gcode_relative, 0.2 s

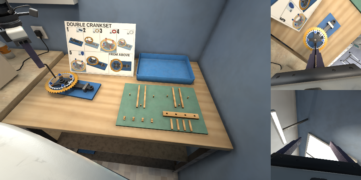R 384 -15 1883, 63 71 32, 44 2 -90, 128. L 390 609 1039, -1 0 -100, -43 -90 1, 5. Base. Head 22 48. Camera 142 30 1359, 62 26 -74, 38 -92 0

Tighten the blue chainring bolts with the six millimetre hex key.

T2 G91 G1 X28.2 Y-23.1 Z-0.3 A0.6 B-0.3 C4.2 S1.0
